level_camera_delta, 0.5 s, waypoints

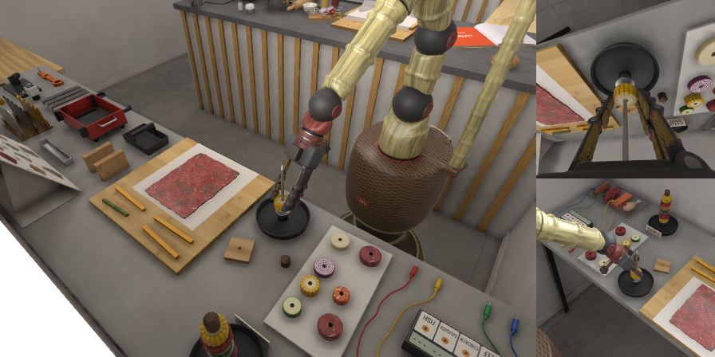R 16 664 633, -40 86 -31, 63 1 -77, 46. Base. Camera 759, -3 68 73, 100 4 0

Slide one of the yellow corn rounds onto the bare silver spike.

R500517500500500500496 B500500500
